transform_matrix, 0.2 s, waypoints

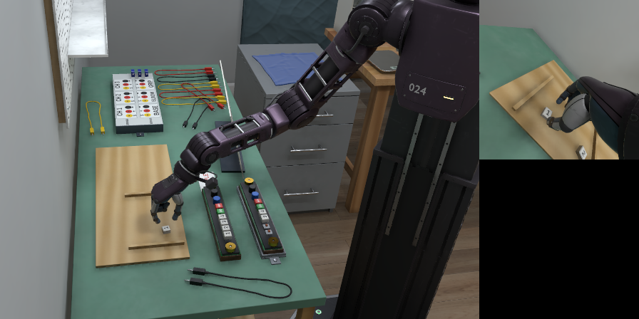R 369 -483 50, 0 0 -100, 81 -59 0, 17, tips 13 18 104, 13 60 105, 5 36 62, -8 34 56, -18 33 50. Base. Camera 1178 162 896, -73 -41 -54, -53 85 7
matrix: 0.587 0.809 0.002 0.369 0.809 -0.587 0.004 -0.483 0.004 -0.001 -1.000 0.050; gripper: 0.017; thumb: 0.013 0.018 0.104; index: 0.013 0.060 0.105; middle: 0.005 0.036 0.062; ring: -0.008 0.034 0.056; little: -0.018 0.033 0.050
base: 0.000 0.000 0.000

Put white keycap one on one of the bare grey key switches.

matrix: 0.596 0.803 -0.001 0.370 0.803 -0.596 0.000 -0.482 -0.001 -0.001 -1.000 0.029; index: 0.012 0.059 0.105; ring: -0.008 0.034 0.055
base: 0.000 0.000 0.001
